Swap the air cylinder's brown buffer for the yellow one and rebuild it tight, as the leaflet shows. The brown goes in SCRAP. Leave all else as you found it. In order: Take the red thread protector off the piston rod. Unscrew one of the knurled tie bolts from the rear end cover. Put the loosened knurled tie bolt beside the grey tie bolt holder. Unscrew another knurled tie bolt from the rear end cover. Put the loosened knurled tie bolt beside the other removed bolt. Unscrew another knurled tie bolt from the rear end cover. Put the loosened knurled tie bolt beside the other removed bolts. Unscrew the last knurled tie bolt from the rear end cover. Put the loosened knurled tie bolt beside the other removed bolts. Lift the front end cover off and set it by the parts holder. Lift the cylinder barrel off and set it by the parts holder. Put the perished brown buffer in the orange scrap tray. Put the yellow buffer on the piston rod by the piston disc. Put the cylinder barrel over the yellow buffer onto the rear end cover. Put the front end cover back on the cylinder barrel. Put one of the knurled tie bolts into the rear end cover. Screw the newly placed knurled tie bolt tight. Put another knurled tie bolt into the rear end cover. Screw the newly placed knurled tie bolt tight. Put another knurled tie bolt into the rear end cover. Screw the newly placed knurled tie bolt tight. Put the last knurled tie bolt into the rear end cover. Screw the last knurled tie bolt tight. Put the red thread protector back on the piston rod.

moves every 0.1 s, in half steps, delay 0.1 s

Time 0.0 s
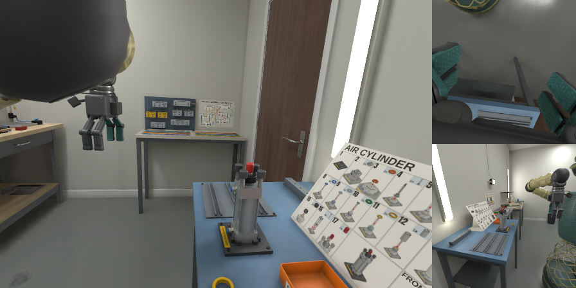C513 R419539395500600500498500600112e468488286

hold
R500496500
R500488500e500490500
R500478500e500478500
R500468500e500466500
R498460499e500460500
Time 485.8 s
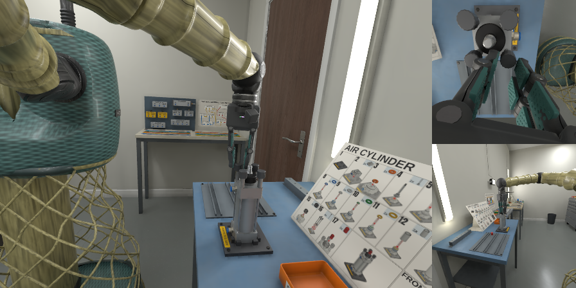C513 R517540378500600500400500506026e444466285

R485498496500398500500
R487500494500398500500e489512491
R486500492500398500500e486516489
R489500489500400500500e484514488
R491498488500402500500e486514489
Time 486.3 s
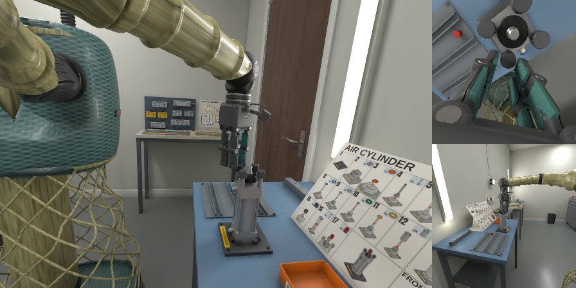C513 R513540376500600500439500421026e441469282

R496498489500402500500
R497500488499402502500
R500500487499402502500
R503498487500402500500
R506498487500406500500
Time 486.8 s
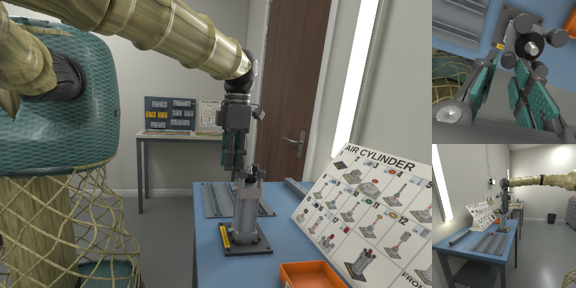C513 R512540372500600500536500407026e437471280

R505498491500432500500
R502500497500462500486
R500500500500482500500
hold
hold
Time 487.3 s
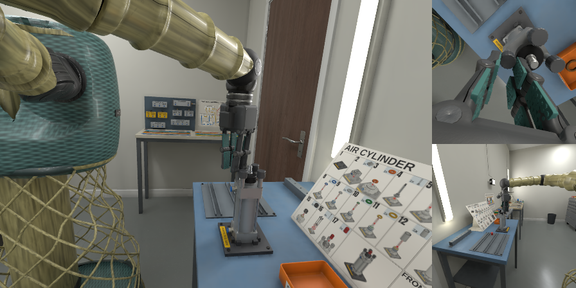C513 R513540370500600500567500426020e436472279

hold
hold
R497498508500542500500
R493498512500584500500e505498504
R493498515500598500500e506502502
R498498516500598500500
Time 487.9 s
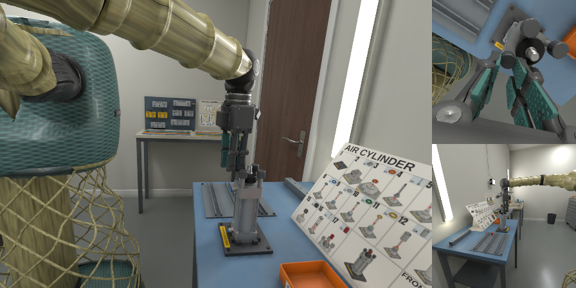C513 R512540372500600500532500405019e437471279

R500498516500596500500
R502498517500598500500
R505498517500598500500
R507498513500600500500
R510498513500602500500e514492511
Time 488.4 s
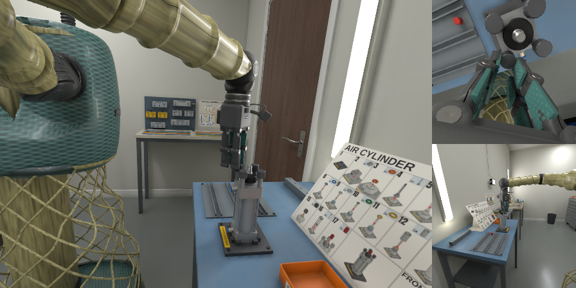C513 R513540376500600500443500418019e440469281

R513498510500602500500e514496511
R512498507498602499500e513492510
R513498506498602499500e513490510
R514498501498602499500e509492507
R514498498500598500500e506496505
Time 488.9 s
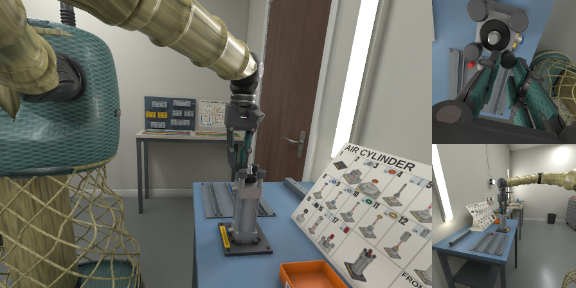C513 R517540378500600500400500500019e443467284

R511498499500572500500
R506498499498540499510
R502498501498516499506
R499500502500504500500
hold
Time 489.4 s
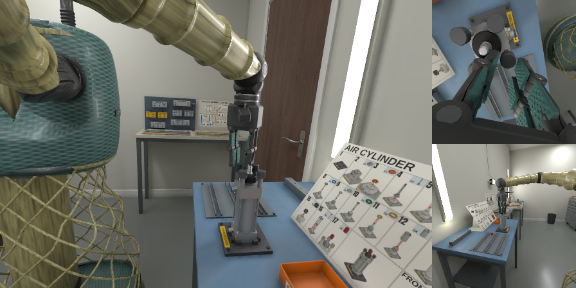C513 R519540377500600500411500545026e444466285

R499500502500494500500
R493498502500460500500
R486498504500418500500
R482500504500398500500
R482500501500396500500
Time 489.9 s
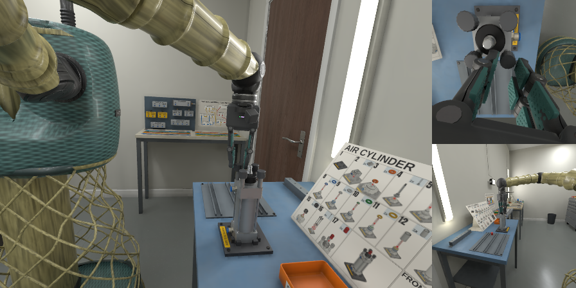C513 R517540378500600500400500506026e444466284

R484498498500398500500e489512491
R487498494500398500500e489514491
R489500491500398500500e487512490
R490500490500400500500e486510489
R491500488499400502500e489510491
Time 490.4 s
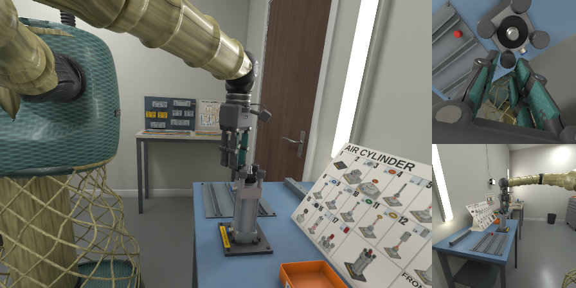C513 R513540376500600500439501421026e441469282

R494498488499402502500
R497498488500402500500
R500498487500402500500
R503500487500404500500
R504500488500406500500
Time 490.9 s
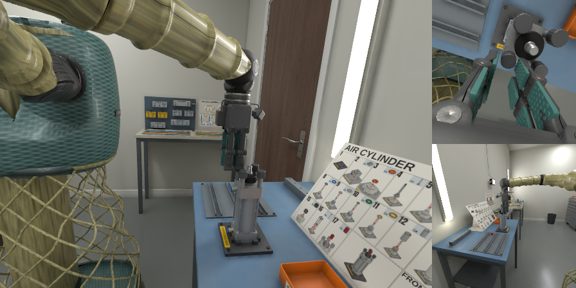C513 R512540372500600500527500404026e437471280

R505500491500430500500
R502498497500462500486
R500498500500484500500
hold
hold
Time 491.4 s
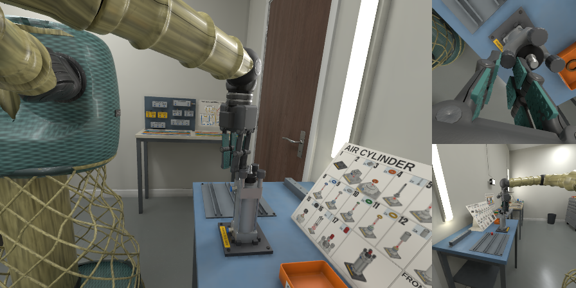C513 R513540370500600500566500425020e436471279

R498500503500504500500
R495500506500536500500e503502502
R493500512500576500490e505500504
R493500515500594500500e506496505
R498500516500596500500e509498505
